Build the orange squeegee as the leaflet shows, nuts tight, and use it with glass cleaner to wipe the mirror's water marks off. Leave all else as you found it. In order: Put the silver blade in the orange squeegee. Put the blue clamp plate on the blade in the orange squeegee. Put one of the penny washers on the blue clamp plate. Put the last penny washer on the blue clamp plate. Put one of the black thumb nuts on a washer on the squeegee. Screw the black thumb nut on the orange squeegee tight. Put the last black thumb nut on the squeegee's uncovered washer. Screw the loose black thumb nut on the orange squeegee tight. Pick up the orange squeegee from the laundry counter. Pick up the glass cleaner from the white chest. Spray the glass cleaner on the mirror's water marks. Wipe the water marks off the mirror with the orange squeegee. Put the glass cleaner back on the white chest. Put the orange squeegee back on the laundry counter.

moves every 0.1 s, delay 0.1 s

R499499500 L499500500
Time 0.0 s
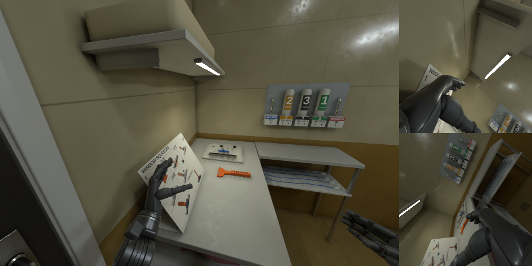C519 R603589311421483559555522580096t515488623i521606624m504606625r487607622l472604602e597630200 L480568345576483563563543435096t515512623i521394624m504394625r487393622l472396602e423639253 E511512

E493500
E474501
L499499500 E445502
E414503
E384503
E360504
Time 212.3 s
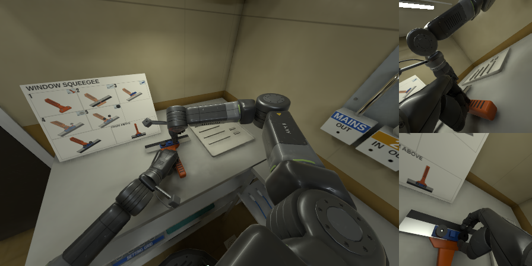C542 R478614364500600499465501594027t516527623i525567625m505569625r490540558l478542552e565553339 L485615333521579557472561426000t521456580i517449625m506456574r490460566l478461560e418614230 E461536

R500499499500451501500t500498500r500500502l501499502
R500499500500456501500t500498501i499501500m501500500l501498503e522493492 Li500503499
R500499500500465501500t500502502i499497501m501496500r500500508l501498507
R499498501500480501500t500507501
Rt500504500m500495500
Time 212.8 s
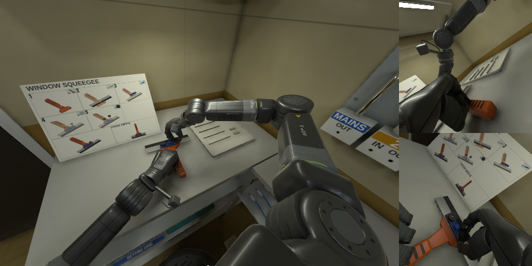C542 R478614364500600500415500552027t515526624i524567625m506567625r490540563l479539557e574551336 L485616333521579557472561426000t521456580i517449625m506456574r490460566l478461560e418614230 E461536

R501500499500501500500t499500500i500495500m500495500
R501500499500512500500t500505499i500497499m500499500
R500500499500527500500t501522493i499490497m500492496r500500498l500500498
R499500499500540500500t504536485i497484494m499485493r500500497
R499499500500548500500t504531487i497485494m499485493l501500497
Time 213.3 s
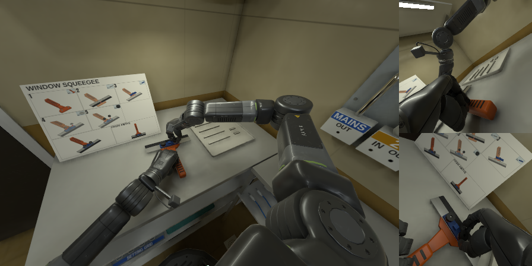C542 R479614364500600499435500576017t514531624i524562625m506564625r490540564l479539558e572552337 L485616333521579557472561426000t521456580i517449625m506456574r490460566l478461560e418614230 E461536

R499499500500552500500t505533485i497484493m499484492r500500497 Li500504498
R499499500501554499500t505534484i497482493m500483492r500500497l501500497
R499498500501554499500e451501510
R500498500500554499500t505532486i497483494m500484493r500500497l500500498
R500498500500551499500t503524491i498488496m500488495
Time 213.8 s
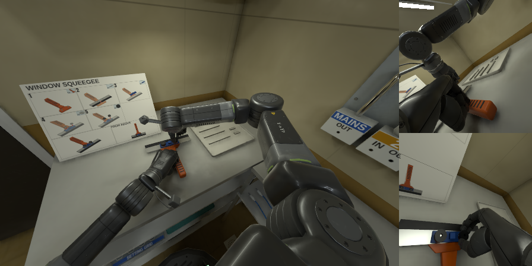C542 R479614364499600500514500599016t515532624i523562625m506564625r490540561l479539555e556553341 L485615333521579557472561426000t521456580i517449625m506456574r490460566l478461560e418614230 E461536

R500498499500534499500t501508498i500496499m500496499r500501500
R500498498500511500500t499500500i501500500m500501500r500500502l500500501
R501498499500482500500t500499500i500501500m500501500e516494499
R501499499500459500500t500499499i499502499m500501499
R500499499500447500500t500498499i499502499m500502499
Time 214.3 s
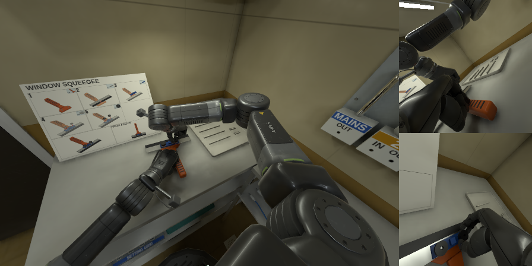C542 R479614364500600499534501594021t515529624i524564625m505566625r491540561l479539555e547555342 L485616333521579557472561426000t521456580i517450625m506456574r490460566l478461560e418614230 E461536

R500500499500444500500t499497500i500504500m500504500e550496493 Li500503498
R500499499500444500500t499497500
R500499499500445500500i500501500m500501500
R500498499500450501500t500498500r500500502l500500502e533496489
R500500499500455501500i500501500m501499500
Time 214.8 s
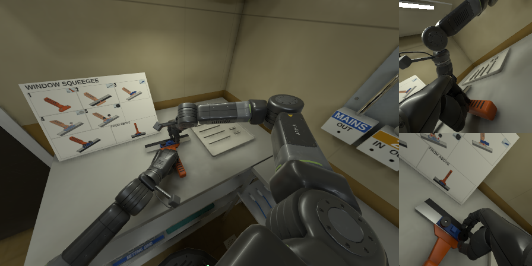C542 R479614364501600499436501576028t514526624i524568625m505569625r491540562l479539556e572552337 L485615333521579557472561426000t521456580i517450625m506456574r490460566l478461560e418614230 E461536

R499499500500464501500t501503501i500498501m501497501r499500504l500500504e512495495
R499499500500479501500m501497501
R499498500i500496500m500496500
R500500499500501501500t501500500i500494500m500495500
R500500499500510500500t501510497i500495498m500496498l500500499
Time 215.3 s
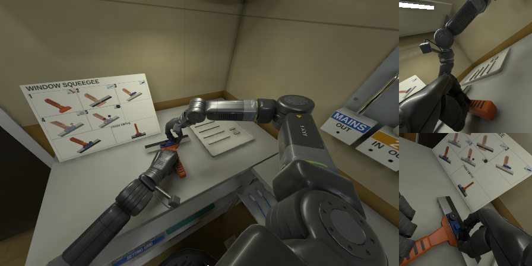C542 R479614364500600500414500551023t515527625i523564625m506564625r490540566l479539560e575551336 L485616333521579557472561426000t521456580i517449625m506456574r490460566l478461560e418614230 E461536

R500500499500525500500t502524492i499490497m500490496r500501498l500500498
R499500499500538500500t503531488i498488495m499487493r500500497l501500497
R499499500500547500500t504532487i498486495m499485493
R499498500500552499500t505535484i497483494m499482492r500500497l501501497
R499498500500554499500t505537482i497482493m499481491r500500497
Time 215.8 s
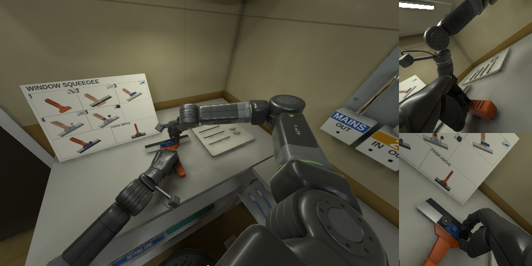C542 R479614364500600499456501590017t515531624i524562625m506564624r490540563l479539557e570552338 L485616333521579557472561426000t521456580i517449625m506456574r490460566l478461560e417614230 E461536

R499498500501554499500l500500498e452501510
R499498500501554499500t505534484i497483493m500483492r500501497l500500498
R500498500501552499500t503526489i498487495m501487494r500500498
R500498499500536499500t501510497i499495499m500495498r500501500l500501500e468503501
R500498499500514500500t499500500i500501500m499500500r500500502l500500501 Li500503499
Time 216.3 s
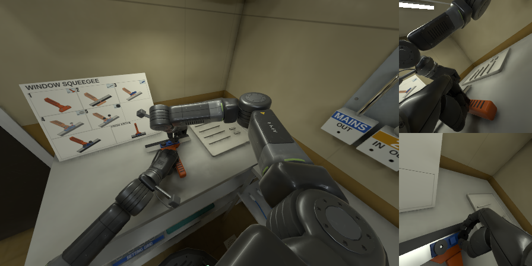C542 R479614364500600500545500589017t515531624i524562625m506564625r490540559l478540553e548554342 L485615333521579557472561426000t521456580i517449625m506456574r490460566l478461560e418614230 E461536

R500498499500485500500t500499500i500501500m499501500
R500499499500461500500t500499500i500502500m499501500
R500499499500448500500t500498500i500502500m499502500e546494496
R500499499500445500500t499497500i500504500m500504500
R500499499500444500500t499497500i500502500
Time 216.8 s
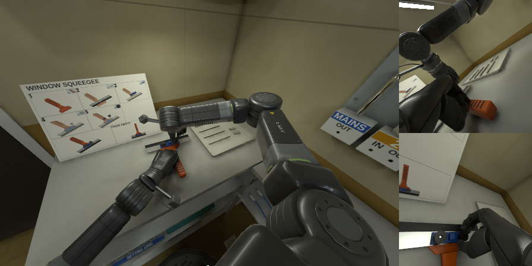C542 R479614364500600499498501600023t515528624i524566625m504566625r490540561l478540555e555553341 L485615333521579557472561426000t521456580i517449625m506456574r490460566l478461560e418614230 E461536

R500499499500445501500t500497500m501501500r500500501l501500501e544498488
R500499499500449501500i500501500m501500500r500500502
R499499499500455501500m501500500l500500502e522494492 Li501504498
R499499500500462501500t500504500i500497500m501497500r500500504l500499504
R499499500500478501500i500496500m501496500
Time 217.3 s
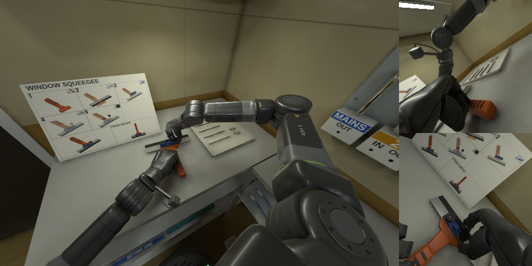C542 R479614364501600500421501562029t515525624i524568625m506569625r490540563l478540556e574551337 L485615333521579557472561426000t521456580i517449625m506456574r490460566l478461560e418614230 E461536

R500499500500492501500t500504500i500496500m500496500r500500503
R499499499500500500500t500499500i500495500m500496500
R499500499500508500500t500506498i499498499m500498499
R499500499500523500500t502520494i499493498m500492497r500500497l501501498
R500500499500538500500t503532488i498488496m499487494
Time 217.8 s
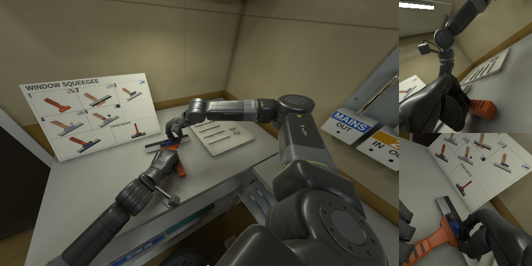C542 R479614364500600500422500563020t515529624i523563625m506564625r490540566l479539559e574551336 L485615333521579557472561426000t521456580i517449625m506456574r490460566l478461560e418614230 E461536

R499499500500547500500t504533486i498486495m499485493r500500497l501500497
R499499500500551500500t505535483i497484493m499482491r500500497l500500498
R499499500500554499500t505537481i497482492m500480490r500500497l500500498 Li500504498
R500498500500554499500t504536482i497483493r500500497l500500498e452500510 Li500504498
R500498500500554499500t503533484i498484494m499482491r500500497l501501498
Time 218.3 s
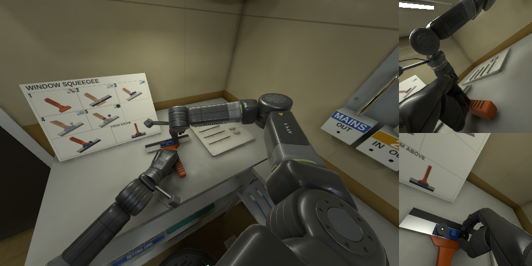C542 R479614364500600499491501600016t516532623i523562624m507564625r490540561l479540555e562553340 L485615333521579557472561426000t521456580i517449625m506456574r490460566l478461560e418614230 E461536

R500498499501553499500t503533485i498485495m497482492l501501498
R500498498501537499500t502528488i498488496m497485493r500501497l500501498
Rt501519493i498492497m499488495l500500498
R501498498500503500500m500488495r500501498l500500498 Li500503498
Rt501520492i499490496l500501498
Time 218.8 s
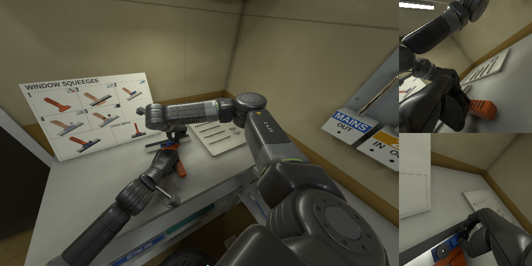C542 R479614364500600500550500586017t516532623i523563625m505565625r490541557l479541552e544554342 L485615333522579557472561426000t521456580i517450625m506456574r490460566l478461560e418614230 E461536

Rt501524491i499488496m500486494r499501499l500501499
Rt500522492i499489496m500487494
R500498499499500500500t500509498i499496499m500494498r500501500
Rt500499500i499501500m500501500r501499500l500499501
R499499499500483500500t500499500i499502500e514494499
R499499499500461500500t500498500i499502500m500502500
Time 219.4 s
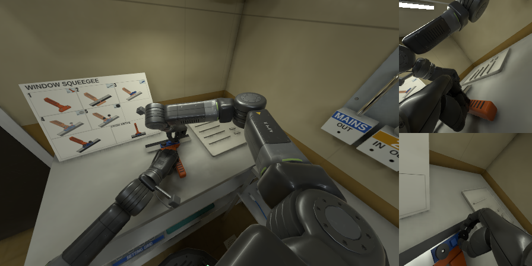C542 R479614364500600499549500587019t516531624i524564625m506566625r491541556l478541551e544554342 L485615333522579557472561426000t521456580i517450625m506456574r490460566l478461560e418614230 E461536

R501499499500449500500t500498500i500502500m500502500 Li500502499
R501500499500446500500t500497500i500503500m500503500e550496493 Li500502499
R500500499500445500500m500502500
R500499499500445501500i500501500m500500499
R500499499500449501500t499498500m500499500r500500503l501500502e537497489
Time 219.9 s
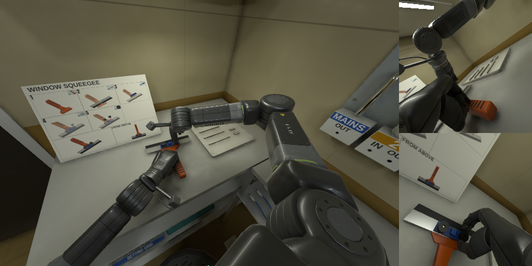C542 R478615364501600500453501588027t516527624i523567625m505569625r491541556l478541552e568553339 L485616333521579557472561426000t521456580i517449625m506456574r490460566l478461560e418614230 E461536

R500499500499454501500t499498500i500501500r500499504l501499504
R499498500499462501500t499502501i500499501m501498501r499500509l501499508e514494495
R500498501500476501500i500497500m501496500r499500507l500499506
R501498501501490501500t499504500i500501500m501495500
R501499500500499500500t499500500m500495500
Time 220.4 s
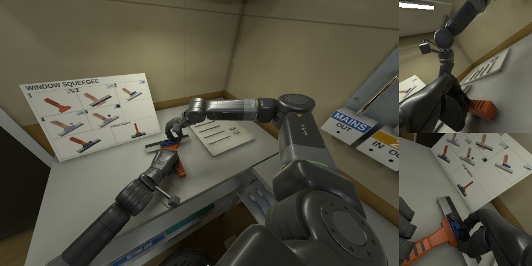C542 R479614364500600500414500551025t516527625i523567625m506566625r490540565l479539559e575550336 L485615333521579557472561426000t521456580i517449625m506456574r490460566l478461560e418614230 E461536

R501500499500507500500t500508498i500497499m500498499
R500500499500522500500t501523492i499488497m499491495r500500498l501500498
R500500499500537500500t504537483i498480494m499484491r500500497
R499499500500546500500t504536483i498483494m499481491l501500497
R499499500500551500500t503530487i498486496m499483493r500500497
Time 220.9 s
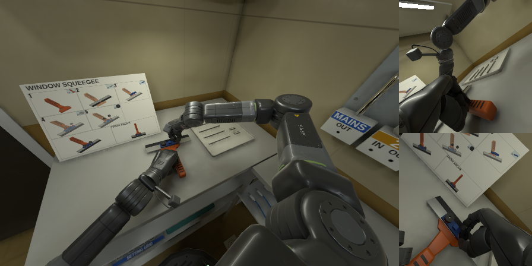C542 R479614364500600499437500578017t516532623i524563624m506565625r490540564l479539558e573551337 L485615333521579557472561426000t521456580i517449625m506456574r490460566l478461560e418614230 E461536

R499499501500554500500t503534484i497485494m499481491r500500497l501500497
R500499500500554499500t504537481i497483494m499479490
R500499500500554499500t503534484i498485494m499482491r500500497l500500498e450501508
R500498500500554499500t503529487i498488496m499484493l500500498
R500498499501540499500t501514495i499494498m499492497r500500499l500500499
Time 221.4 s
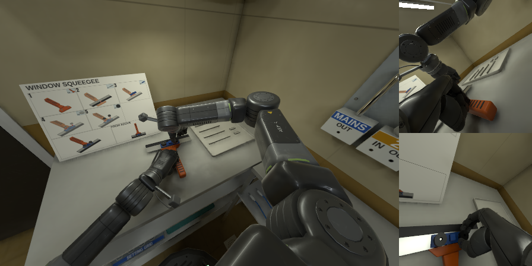C542 R479614364499600499536501593016t516532624i524562624m506564625r490540559l479539554e548553342 L485615333521579557472561426000t521456580i517449625m506456574r490460566l478461560e418614230 E461536

R501498499501519499500t500499500i499500500m501500500r500500502l500500501
R501498499500490500500t500499500i500501500m500501500r500500502
R501499499499464500500t500499500i499502500m500501500e531494498
R501499499500449500500t500499500i500502500m500502500
R500499499500445500500t499497500i500503500m500504500
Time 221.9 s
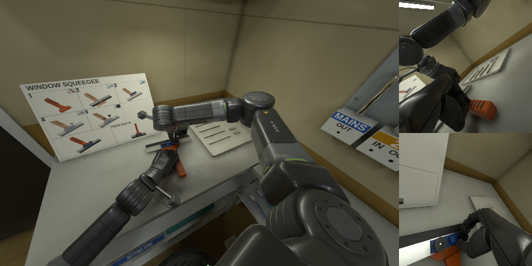C542 R479614364500600499512501599022t517529624i523565625m506567625r490540561l479539555e554553342 L485616333521579557472561426000t521456580i517449625m506456574r490460566l478461560e418614230 E461536

R500500499500444500500m500503500e549497490
R500499499500444500500m500501500
R499499499500448501500t499498500r500500502l501500501
R499499499500454501500r500500503l500500502e526495491
R499499499500460501500t499502500i500500501m500498500r500500505l500500504
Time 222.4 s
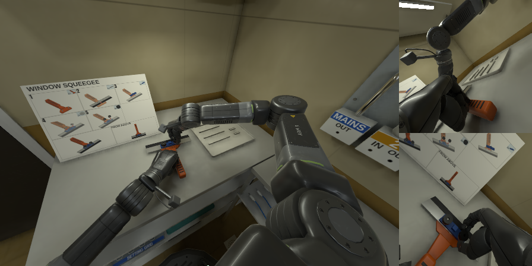C542 R479615364501600499434501575028t516526624i523567625m506569625r490540562l479539555e571552338 L485616333521579557472561426000t521456580i517449625m506456574r490460566l478461560e417614230 E461536

R499498500500473501500t499504500i500497500m500495500l500500504
R500498500500488501500i500497500
R500499499500499501500t500501500i500495500m500495500
R499499499500506501500t500498500m500496500
R499500499500520500500t499500500i500501500m500499500
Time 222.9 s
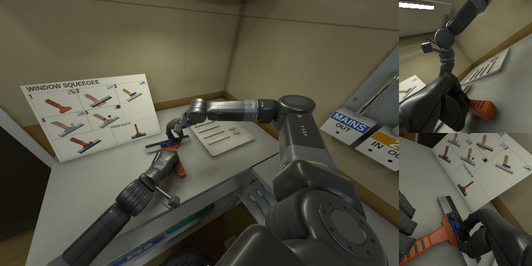C542 R479614364500600500414500552022t515527624i523564625m506565626r490540566l479539560e575551336 L485616333521579557472561426000t521456580i517449625m506456574r490460566l478461560e418614230 E461536

R500500499500535499500t502518495i499495498m499492497r500501498l500500499
R500500499500546499500t503533488i498487495m499485493r500500497l500500497
R499499500500551500500t506543478i497479492m499477488l501500497
R499499500501553500500t505540479i497479491m499477488r500500497e460501511
R499498500501554500500m497476488r500500497l501501498
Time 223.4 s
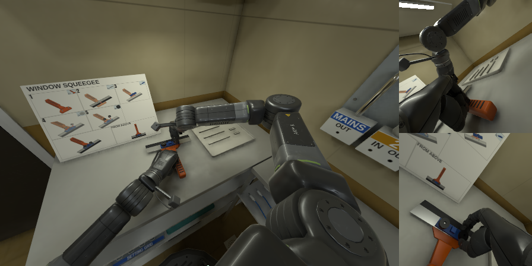C542 R479615364499600499477501597017t513531624i523562624m511564625r490540563l479539557e563552340 L485616333521579557472561426000t521456580i517449625m506456574r490460566l478461560e418614230 E461536

R499498499500554499500t507538481i497482493m494479490r500500497l501500498
R500498499500554499500t507532486i498486495m495481491l500500498e450504506
R500498499500541499500t504516495i499493498m499491497l500500499
R500498499501522499500t499499500i500499500m503499500r500500501l500500501
R500498499500493500500t498498500i500500499m502501500
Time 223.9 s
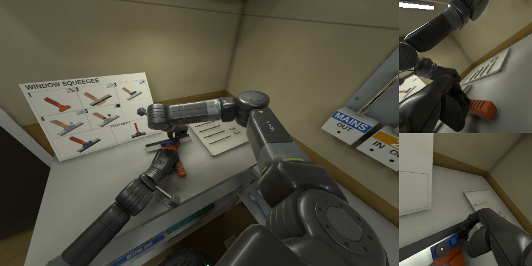C542 R480614364500600500551500586019t514531624i524563625m508565626r491540560l479540555e545553342 L485615333522579557472561426000t521456580i517449625m506456574r490460566l478461560e418614230 E461536

R500499499500466500500i500501499m501501499e528494498
R500499499500450500500t499498499i500501499m501502499l500500501
R500499498500446500500t499498499i500503500m502503499
R500500499500444500500t501495500i500506501m500504500r500500502l500500502e551498490
R500499499500444500500t502496501m498502500r500500503
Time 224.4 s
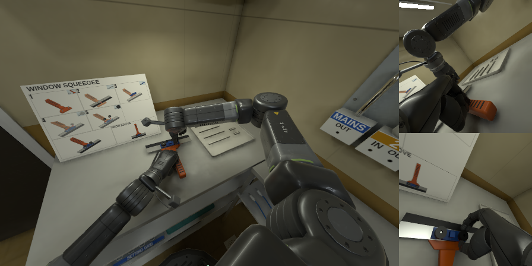C542 R479615364501600499475501597027t512526623i524567624m510569625r491540562l479540557e563552340 L485616333521579557472561426000t521456580i517449625m506456574r490460566l478461560e418614230 E461536

R500498499500448501500t502498501i500503501m497500500r499501503l500500502
R500500499500453501500i500500501r500500502e527495491
R499499500500459501500t501502500i500498500m498497500r500500502l500499502
R499498501500473501500t501505500i500494500m499495500
R499498501500487501500i500494500m499495500
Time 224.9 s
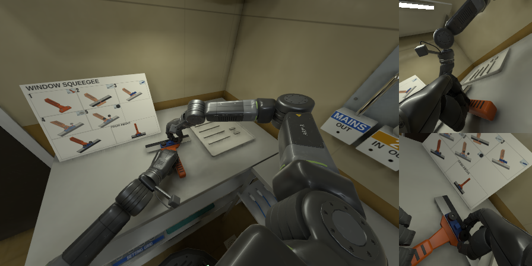C542 R479614364501600500417501555029t515525624i524569626m507568625r490540566l479539559e575550336 L485615333521579557472561426000t521456580i517449625m506456574r490460566l478461560e418614230 E461536

R500500499500498501500t500504500i500499500m500495500
R499500498500505500500t500503499i500498499m500499499
R499500498499519499500t501517495i499492497m500493497r500501498l500501498
R499500499500534499500t504533486i498483494m499485492r500500497l501500497
R499499500500545500500t507542478i497479492m499479489l501501497
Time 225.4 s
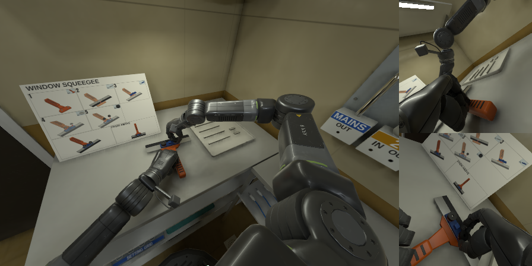C542 R479614364501600499429501570018t514531623i524562624m506564625r490540564l479539558e573550337 L485615333521579557472561426000t521456580i517449625m506456574r490460566l478461560e418614230 E461536

R499499500501550500500t506540479m499478489r500500497l501501497
R499499501501553500500t506540479i497480492m499477489r500500497
R499498500501554500500t505539480i497481493l500500498e455501510
R500498500500554500500t505536482i497484494m497479490r500500497l500500498
R500499500500554499500t504531486i497488495m502482492l500500498e451502505
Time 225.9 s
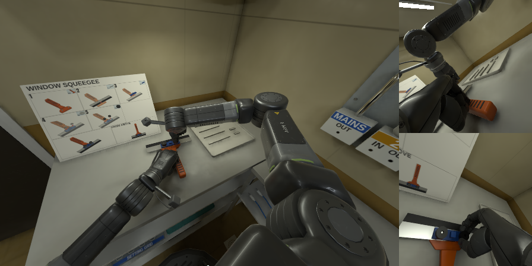C542 R479615364499600499514501599015t516532623i525560624m503564625r491540560l479540555e554553342 L485616333521579557472561426000t521456580i517449625m506456574r490460566l478461560e418614230 E461536

R500499499500542499500t502523491i497491497m503487495r499500497l500501498
R500498498500522499500t501515495i498495499m501491497r499501497l500501498
Ri498495498m499490496l500501498
Ri498493498l500501498
Rt501517494m499487494r500502499
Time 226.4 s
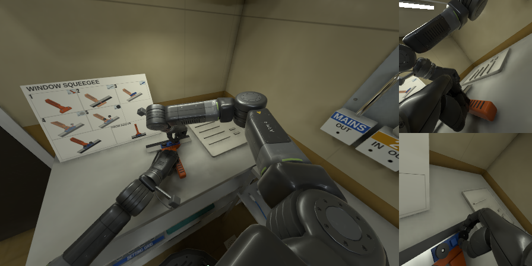C542 R479614364500600500550500586017t516532623i524562625m506565626r490541557l478541552e544553342 L485616333521579557472561426000t521456580i517449625m506456574r490460566l478461560e418614230 E461536

R500499498500500500500t500509498i499496499m500493498r500501500
R500499498500501500500t499500500i501500500m501500500r500499501l500499501
R500499498500489500500t500499500i500501500m501501500r500499501
R500500499500468500500t500499500i500502500m500502500
R501500499500452500500t500498500i499502500m500502500e543494497
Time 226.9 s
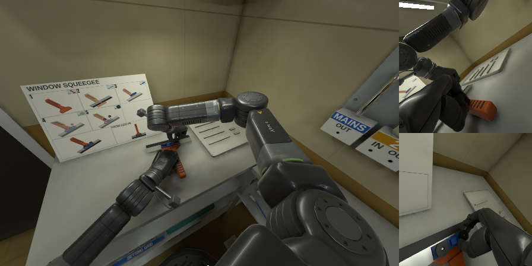C542 R479614364500600500541500591020t516530624i525563625m506567626r490541557l478541552e545553342 L485616333522579557472561426000t521456580i517449625m506456574r490460566l478461560e418614230 E461536

R501499499500445500500t500497500i500502500m500502500
R500498499500444500500t499495500i500505500m500503500r500500502l501499502
R500499499500444501500i500504500m500501499r500501504l501498503e547498488
R499499499500448501500i499503500r500500505l501499505
R499498500500453501500e526495491
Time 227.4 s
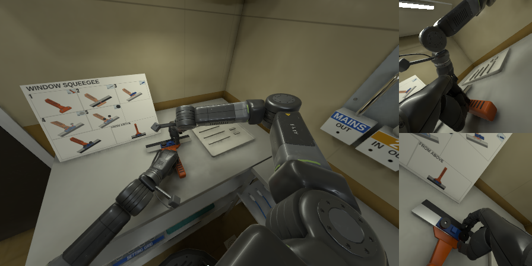C542 R479615364501600500442501582030t515525624i524569625m506569625r490541561l479539555e571551338 L485616333521579557472561426000t521456580i517449625m506456574r490460566l478461560e418614230 E461536

R499498500499458501500t500501500i499498500m500499500r500499505l500500505
R500498501500471501500t500504500i500495500m500496500
R500499501500486501500i500498500
R501499499500497500500i500501500m500495501
R501500499500504500500t499498500m500496500
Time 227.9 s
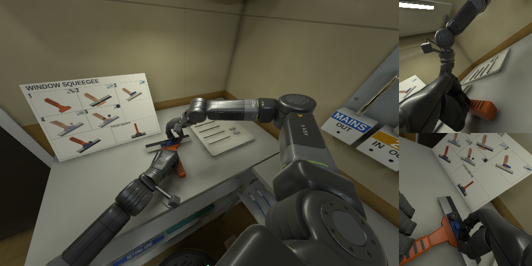C542 R479614364500600500414500550026t516526624i524568626m506566625r490540566l478539560e575550336 L485615333521579557472561426000t521456580i517449625m506456574r490460566l478461560e418614230 E461536

R500500499500517500500t499501500i500496499m500499500
R500500499500532500500t501515496i499489497m500494496r500500498l501500498
R499499499500542500500t502526492i498485496m499489495r500500497l501500497
R499499500500548500500t503530488i498485495m499485493
R499498500501552500500t504531486i498484495m499483492r500500497l501500497
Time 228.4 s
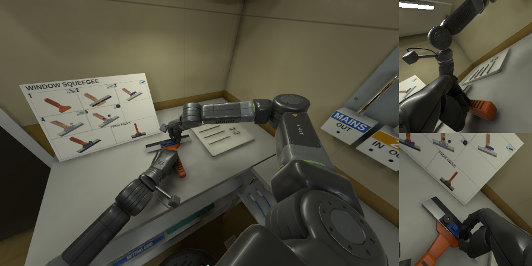C542 R480614364500600499446501584018t515531623i523563624m506565625r490540564l479539558e572551337 L485615333521579557472561426000t521456580i517449625m506456574r490460566l478461560e418614230 E461536

R499498500501554499500t505535483i498483494m500481491r500500497e455499511
R499498500500554499500t505538480i497481492m500479490l501501498
R500498500500554499500t505537481m499480490r500500497l500500498
R500498500500546499500t503524491i498489496m498487495r500500499l500500499e459503503
R500498499500527499500t501504499i500498500m499497499r500500501l500500501
